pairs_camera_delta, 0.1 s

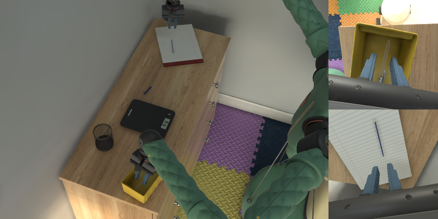R 42 -437 2186, -2 61 79, -100 5 -6, 18. L -93 280 1687, -20 78 60, -81 -47 35, 30. Camera 1569, 2 -61 -79

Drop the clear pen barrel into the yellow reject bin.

R: position x=+0 y=+0 z=+0 | L: position x=+0 y=-12 z=-16
